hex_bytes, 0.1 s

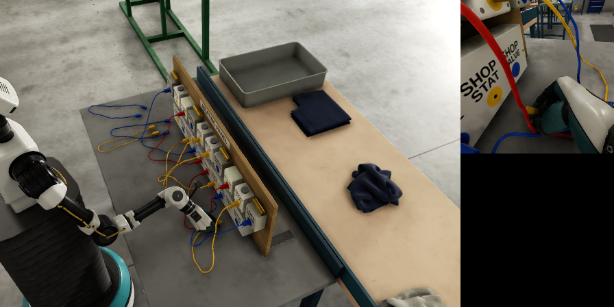R 1 1491 1014, 57 77 29, 45 0 -89, 5, tips 15 31 124, 16 60 126, 6 43 74, -10 40 66, -21 39 59. Base. Camera 1506, 3 72 69, 100 -4 0

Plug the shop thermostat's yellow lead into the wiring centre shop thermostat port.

800800800800800800FFF8008117F58028047E9800800800800800800800800800800800800
